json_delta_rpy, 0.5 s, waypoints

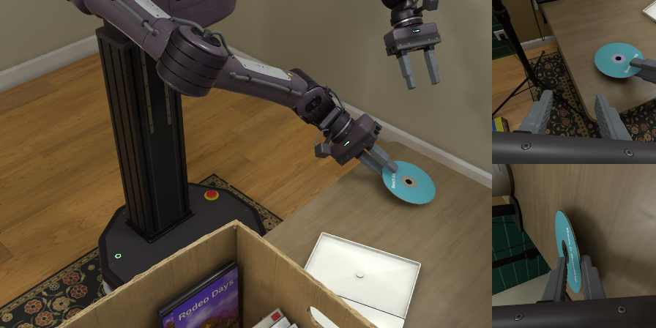R 552 135 34, 76 31 -57, -53 -21 -82, 16. L 499 320 146, 64 -30 -71, -43 -90 0, 50. Camera 1002 -741 828, -54 55 -64, 71 70 0

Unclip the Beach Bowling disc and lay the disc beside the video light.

{"right": {"position": {"x": -17.0, "y": -6.3, "z": -13.2}, "rotation": {"roll": -6.1, "pitch": 14.1, "yaw": -0.7}}, "left": {"position": {"x": -0.1, "y": 0.1, "z": -0.1}}}
